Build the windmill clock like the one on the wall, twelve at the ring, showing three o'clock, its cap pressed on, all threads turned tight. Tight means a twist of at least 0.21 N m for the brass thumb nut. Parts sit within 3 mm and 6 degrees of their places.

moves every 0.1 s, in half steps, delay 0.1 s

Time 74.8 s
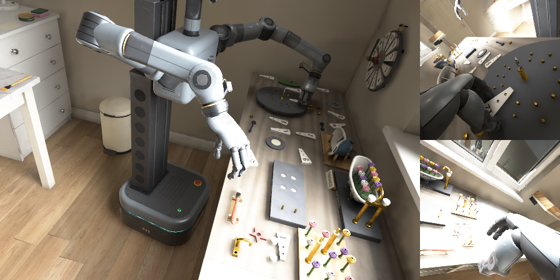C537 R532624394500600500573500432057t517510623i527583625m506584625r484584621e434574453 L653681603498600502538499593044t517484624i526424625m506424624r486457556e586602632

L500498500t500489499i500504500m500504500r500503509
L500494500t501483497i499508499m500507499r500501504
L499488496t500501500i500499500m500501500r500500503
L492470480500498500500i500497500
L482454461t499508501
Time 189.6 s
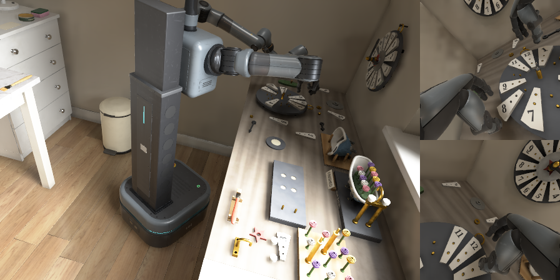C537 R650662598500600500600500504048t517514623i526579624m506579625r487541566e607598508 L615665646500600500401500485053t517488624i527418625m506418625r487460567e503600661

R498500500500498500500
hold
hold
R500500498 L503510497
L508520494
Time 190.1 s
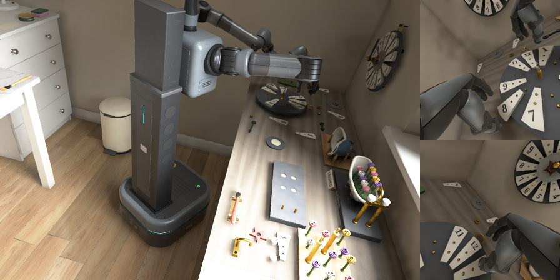C537 R650662598500600500600500505048t517514623i526579624m506579625r487541566e607598508 L615665646500600500401500485053t517488624i527418625m506418625r487460567e503600661

L513536489
L516548485
L513552487
L510546492
L505540495e510518492
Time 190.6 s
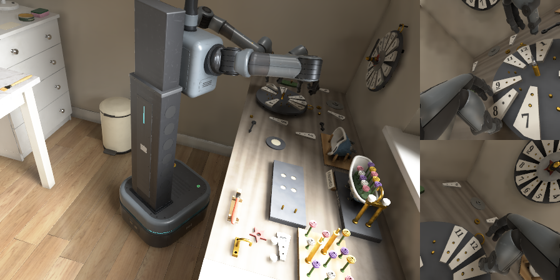C537 R650662598500600500600500505048t517514623i526579624m506579625r487541566e607598508 L618676643500600500401500485053t517487624i527418625m506418625r487460567e507606658

R500498502 L500530498
L498518501
L498510501
hold
hold
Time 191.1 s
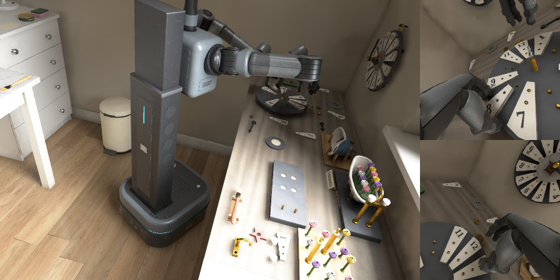C537 R650662598500600500600500505048t517514623i526579624m506579625r487541566e607598508 L618682642500600500401501485053t517488624i527418624m506418625r487460567e508610657

hold
L500500502t500493500i500505500m500505500
L500496502
Lm500505500
Lt500496500i500505500m500505500
Lt500496500i500505500m500505500
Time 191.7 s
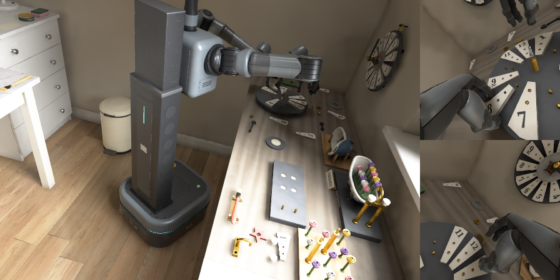C537 R650662598500600500600500505048t517514623i526579624m506579625r487541566e607598508 L618681642500600500401500485041t517481624i526423624m506423625r487460567e508610657

L500500500m500505500
L500506500t500496500i500504500m500506500
L498510500t500501500i500504500m500501500
L498510500i500504500
Lt500494499i500501500m500504499
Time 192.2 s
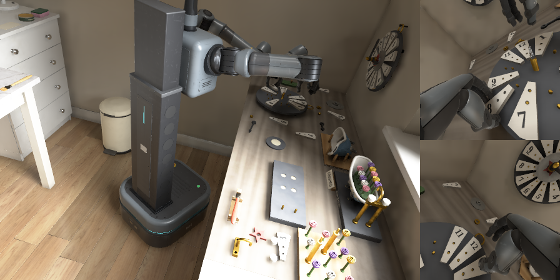C537 R650662598500600500600500505048t517514623i526579624m506579625r487541566e607598508 L618681642500600500401500485034t517479624i526429625m506428625r487460567e508610657

Lt501484497i500505499m500510497r500500498
L498508500t502474493i499510497m500514495r500500497
L500506502t502473492i499511497r500500497
Lt502473492i499511497m500514495r500500497
Lr500500497
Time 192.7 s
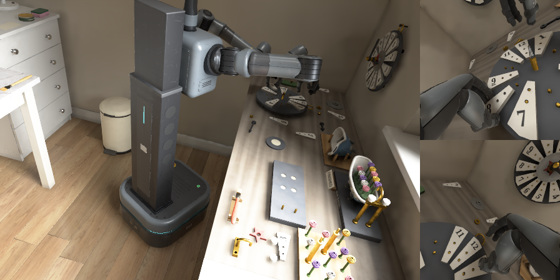C537 R650662598500600500600500505048t517514623i526579624m506579625r487541566e607598508 L618681642500600500401500485030t517477623i526431624m506429625r487460563e508610657

Lr500500497
Lr500500497
hold
Lr500499497
L500502500
L498498500
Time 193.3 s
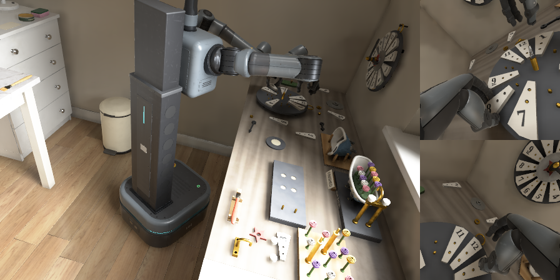C537 R650662598500600500600500505048t517514623i526579624m506579625r487541566e607598508 L618681642500600500401500485030t517477623i526431624m506429625r487460559e508610657

L498488500r500499499
L500480500
R498500500 L504478493500502500500
L508480483500504500500
L514486477500504500500
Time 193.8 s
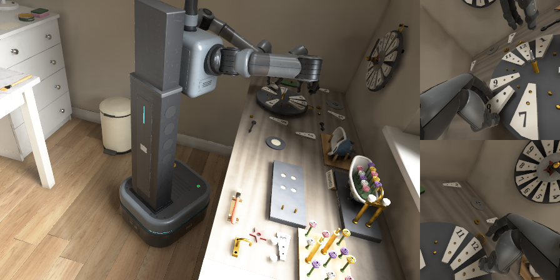C537 R650662598500600500600500505048t517514623i526579624m506579625r487541566e607598508 L618678642500600500401500485030t517477623i526431624m506429625r487458557e508608657

R500500498 L517492471500504500500
L512496474500504500500
L508496483e506494493
L504498493498502500500e503494497
hold
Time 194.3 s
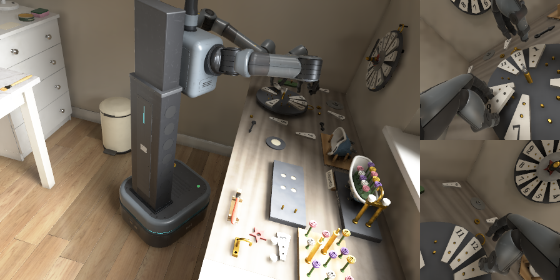C537 R650662598500600500600500505048t517514623i526579624m506579625r487541566e607598508 L622676636500600500401500488030t517477623i526431624m506429625r487458557e511607654

R500500502 L498502501500500500500
hold
hold
L500498500
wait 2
L499504496504498499500
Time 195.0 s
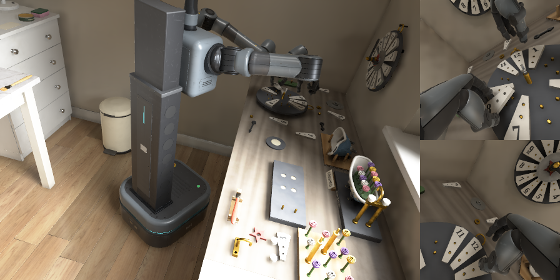C537 R650662598500600500600500505048t517514623i526579624m506579625r487541566e607597508 L622676635500600500401500489030t517477623i526431624m506429625r487458557e512607654

L499508494508496500500
L498514491510494500500
L497518493510494500500
L499518494506496499500
L500516498
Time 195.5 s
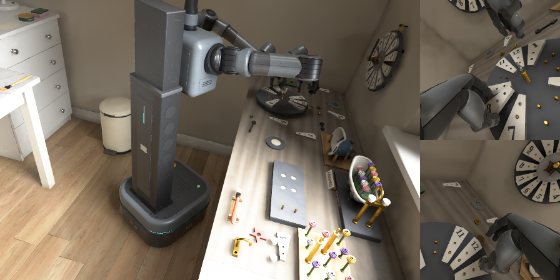C537 R650662598500600500600500505048t517514623i526579624m506579625r487541566e607597508 L622679634500600507401501485030t517477623i526431624m506429625r487458557e513608652

L500510502
L498508501
hold
hold
hold
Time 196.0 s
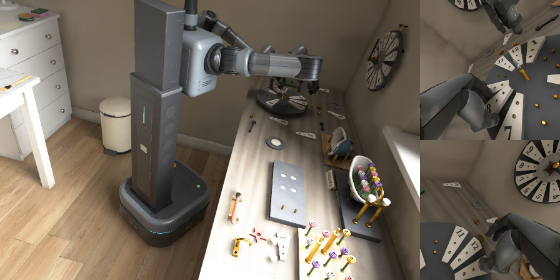C537 R650662598500600500600500505048t517514623i526579624m506579625r487541566e607597508 L622680634501600508401502485030t517477623i526431624m506429625r487458557e513609652

hold
hold
L500508502
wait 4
L499508504
hold
L499508506
hold
hold
L500502502
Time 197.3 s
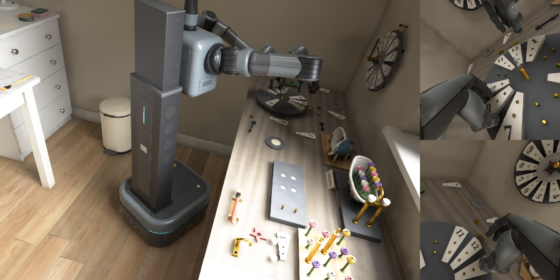C537 R650662598500600500600500505048t517514623i526579624m506579625r487541566e607597508 L622681634500600508401501485030t517477623i526431624m506429625r487458557e513609652

hold
hold
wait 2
R500492490500496500500 Lt502487497i500505499m500507498
R501478471500490500500 Lt500499500i500501500m500501500
R504452439500480500500 Lt500501500i500499500m500499500
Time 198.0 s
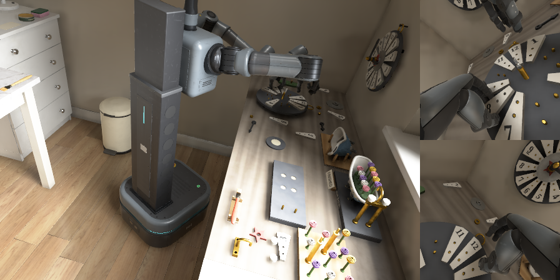C537 R650661598500600500600500506048t517514623i526579624m506579625r487541566e607597507 L622681634500600508401501485031t517477623i526431624m506429625r487458557e513609652

R507430409500472500500 Lt500501500i500498500m500498500
R508430389500466500500 L498500500t500501500i500498500
R505444382500462502500 L500498500
R505468382500460502500e402478411 L500492500
R507488384500460502500e408492427 L500482500e500484500
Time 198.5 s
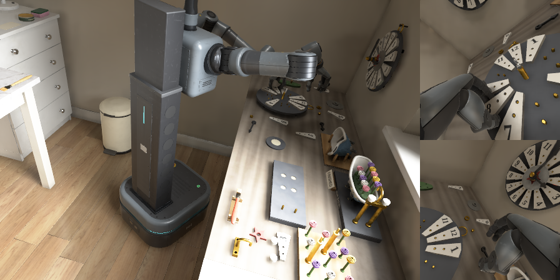C537 R651645570500600500593500536048t517514623i526579624m506579625r487541566e584586478 L622681634500600508401501485036t517480624i526428624m506427625r487458557e513609652

R509496383500460502500 L500460502t500501500i500501500
R507498383498460500500 L497442503i500499500r500501505
R506500386498462500500 L491438512500502502500t499500500r500502506
R505500399498466501500 L481440528500504502500t500499500r500502506
R504500431498476501500 L463458553500506500500r500500505
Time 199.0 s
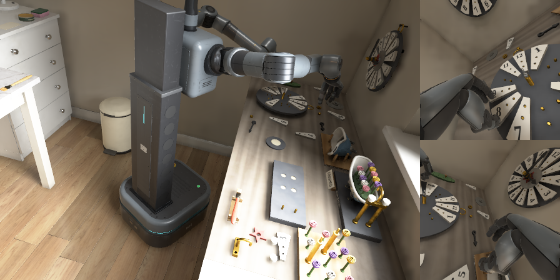C537 R653645542500600500576499565048t517514623i526579624m506579625r487541566e567586467 L621670635500600508401501485037t517480624i526428624m506427625r487459561e511603654

R501502461498486500500 L445478575500508500500e437476549
R499500485500492500500 L432492589500510500500r500500503e428482551
L426496589498510500500e416488550
L421500584498510501500r500500501e416492544
L417500581500512502500e418492536
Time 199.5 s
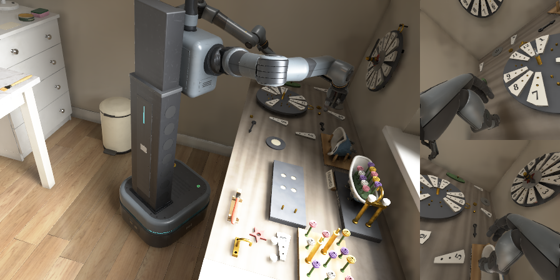C537 R653645531500600501567499574048t517514623i526579624m506579625r487541566e563587465 L606664655501600508400502493036t517479624i526427624m506427625r487460567e494597666

R499500498 L416500577500512500500e415492529
L413500574500510502500e414494523
L409500571500510502500e414494517
L406500566498510501500e413492510
L403500563498508501500e410496506
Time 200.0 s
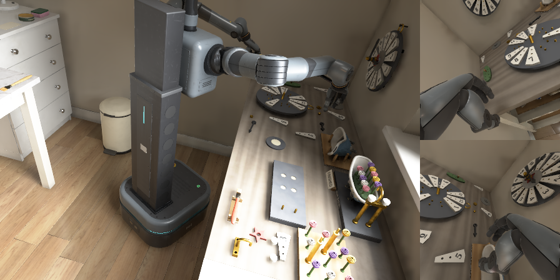C537 R653645531500600501567500574048t517514623i526579624m506579625r487541566e563588465 L582664676501600507400501503036t517479624i526427624m506427625r487460567e470595674

L400500559500508502500e414496500
R500500500 L395502551500508502500e415492492
R500500502 L394500547500506502500
L391500542500506502500
L390498538498506501500
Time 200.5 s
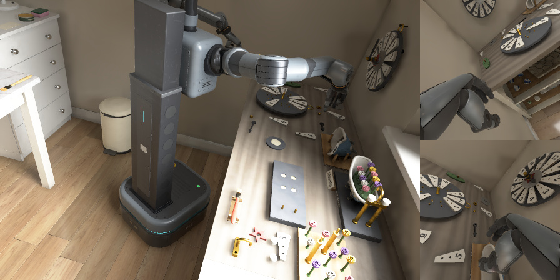C537 R653645531500600501567500574048t517514623i526579624m506579625r487541566e563588465 L554664691502600506401501510036t517479624i526427624m506427625r487460567e446594673

R500500500 L388500531498504501500
L387500525500504502500
L387500518500502502500
L386500514
L386500514498500501500
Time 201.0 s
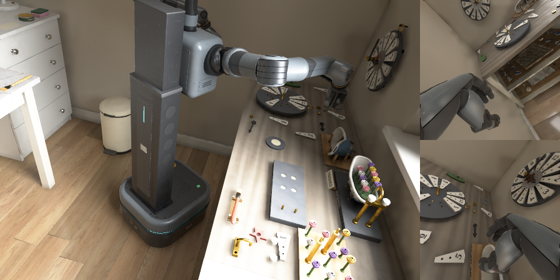C537 R653645531500600501567500574048t517514623i526579624m506579625r487541566e563588465 L521664699502600505401501514036t517479624i526427624m506427625r487460567e419592662

L385500516498498501500
L388500521498496501500
L389500527498494501500
L389502527497490503500
L388500523498488501500
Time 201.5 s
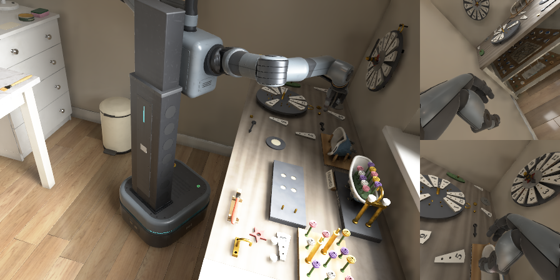C537 R653645531500600501567500574048t517514623i526579624m506579625r487541566e563588465 L493664704502600504401501511036t517479624i526427624m506427625r487460567e407588650

L385500516498486501500
L383500509498484501500e465496447
L384500503500482502500
L385500500500480502500
L384502497498478501500
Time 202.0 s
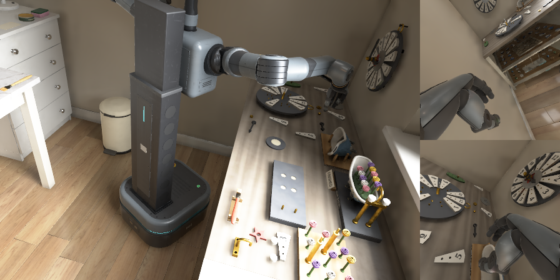C537 R653645531500600501567500574048t517514623i526579624m506579625r487541566e563587465 L458663708501600503400501495036t517479624i526427624m506427625r487460567e397586633

L385500498498476500500
L386500494498474500500
L386502487498474501500
L385508481498472501500
L386516477498470500500
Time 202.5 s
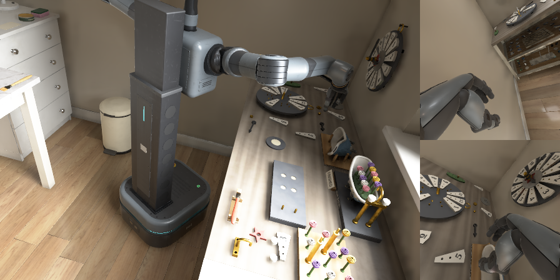C537 R653645531500600500567500574048t517514623i526579624m506579625r487541566e563587465 L430664706500600502403501474036t517479624i526427624m506427625r487460567e393585622

L388530469498470500500
L393542465498470501500
L399548460500470502500e501488478
L411546458500472500500e508478492
L437532469500480500500e506486499
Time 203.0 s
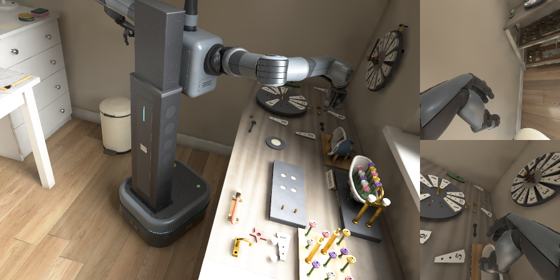C537 R653645531500600501567500574048t517514623i526579624m506579625r487541566e563587465 L400673698500600500415500447036t517479624i526427624m506427625r487460567e391584611

R500500498 L465518483500490500500e502494500
Le500498502
L498502500
L500500500
hold
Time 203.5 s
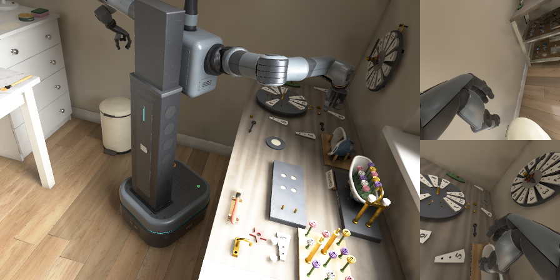C537 R653645531500600500567500574048t517514623i526579624m506579625r487541566e563587465 L391677693500600500420501439036t517479624i526427624m506427625r487460567e392582611

R500500502 L498500500
hold
R500500500 L502500500 B500500504
B500500512
B500500525
L498500500 B500500538
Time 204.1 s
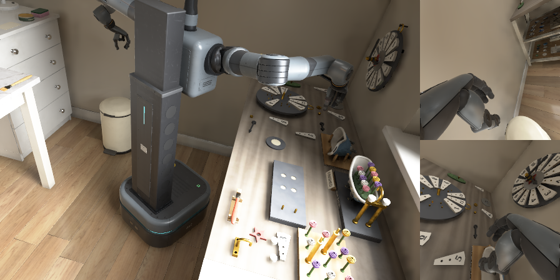C537 R654645536500600501565500576048t517514623i526579624m506579625r487541566e566587468 L386677690500600500422500437036t517479624i526427624m506427625r487460567e390582608

R500498502 L496500499500498500500 B500500549
R499498504 B500500557
L499500498 B500500565
B500500571
R500500502 B500500576
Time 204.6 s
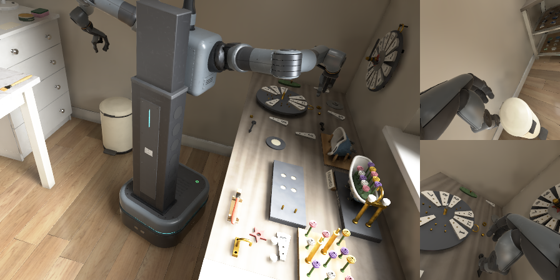C537 R653645570500600501549500587048t517514623i526579624m506579625r487541566e578587483 L361677668500600500437500423036t517479624i526427624m506427625r487460567e382582592

B500500578
L498500500 B500500577
B500500575
B500500570
B500500564
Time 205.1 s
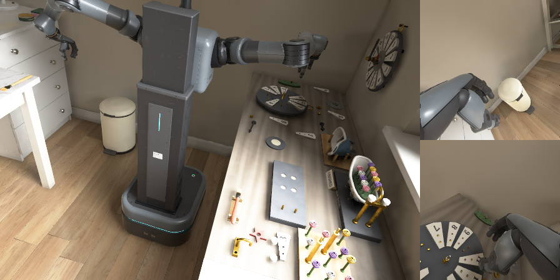C537 R640645618500600500522500598048t517514623i526579624m506579625r487541566e594587513 L332677628500600500461500408036t517479624i526427624m506427625r487460567e374582561

B500500555
R500500498 L501500502 B500500545
B500500534
R502500499 B500500522
R502500499 L501498502 B500500510
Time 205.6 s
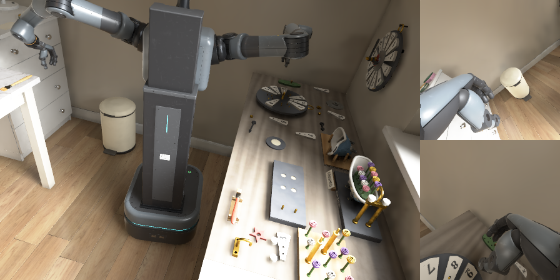C537 R625645645500600500504500600048t517514623i526579624m506579625r487541566e599587537 L320678599500600501479501402036t517479624i526427624m506427625r487460567e374582537

R503500497 B504500499
B514500490
R501502502 B525500482
R500504508498500500500 B536499476
R501504506 L502502509498502500500 B545499470
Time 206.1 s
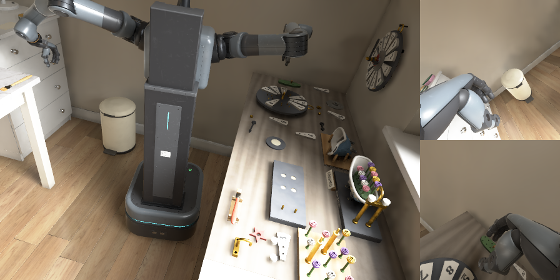C537 R629644648500600501507499600048t517514623i526579624m506579625r487541566e599587540 L322677611500600501476501403036t517479624i526427624m506427625r487460567e374582545

B553498466
R502502500 B559498463
R502502500500502500500 L501500502 B564498461
B566498460
B566497459
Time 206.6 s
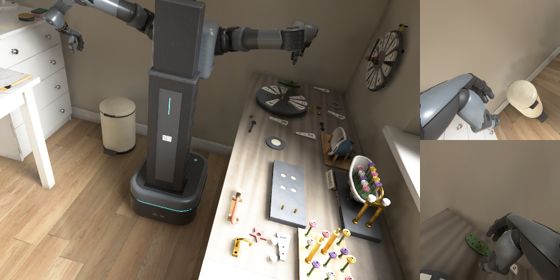C537 R644645658500600500521500598048t517514623i526579624m506579625r487541566e599587554 L336677665500600500462500407036t517479624i526427624m506427625r487460567e377582589

B563497460
L500498498 B559498464
B553498469
B545499473
B536499478
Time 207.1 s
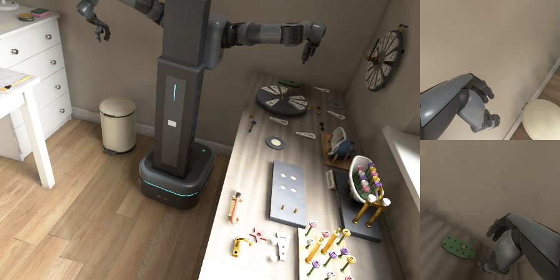C537 R663645667500600500536500593048t517514623i526579624m506579625r487541566e603587572 L359678721500600500449500414036t517479624i526427624m506427625r487460567e390582645

B526499485
R499498498 L497498493 B515500491
hold
hold
hold
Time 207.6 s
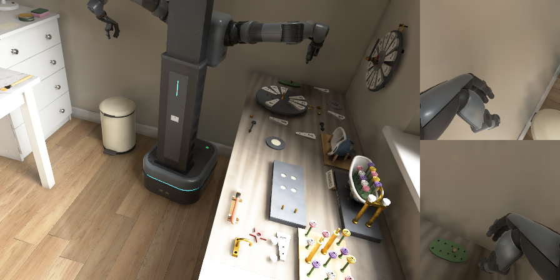C537 R667645670500600500539500592048t517514623i526579624m506579625r487541566e604587576 L365677731500600500446500416036t517479624i526427624m506427625r487460567e394582655

hold
hold
hold
hold
hold
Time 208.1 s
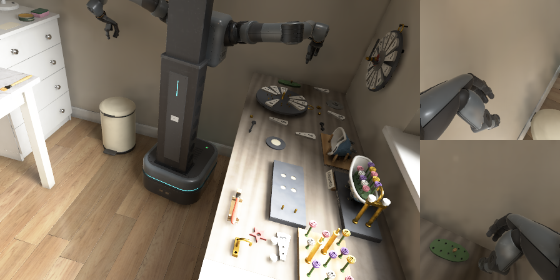C537 R667645669500600500539500592048t517514623i526579624m506579625r487541566e604587576 L364677731500600500446500416036t517479624i526427624m506427625r487460567e393582655

hold
hold
R513502499500498500500t500497500i500504500m500504500
R530508495500494500500
R564528488500488500500m500503500
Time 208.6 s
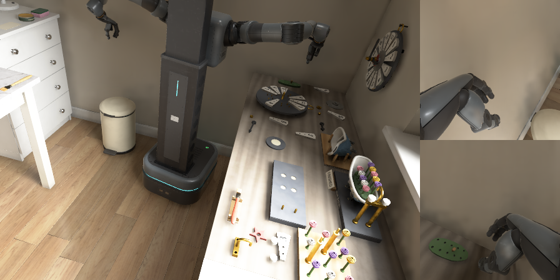C537 R670646669500600500537500593053t517512623i527582624m506582625r487541566e606587577 L364677731500600500446500416036t517479624i526427624m506427625r487460567e393582655

R596550486500482500500
R611572483500478500500
R611586483500478500500
R598576484498480500500
R584554485499484498500
